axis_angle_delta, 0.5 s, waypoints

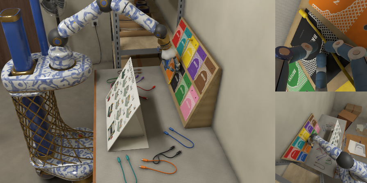R 711 -137 152, 38 0 -93, 93 0 38, 13, tips 0 -15 147, 12 7 147, -12 7 147. Base. Camera 328 -1496 963, 10 81 -57, 99 -12 -1

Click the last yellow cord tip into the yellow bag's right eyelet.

position: -1.1 0.0 -4.1; thumb: 0.0 0.0 0.0; index: 0.0 0.0 0.0; middle: 0.0 0.0 0.0
base: 0.0 0.0 0.0
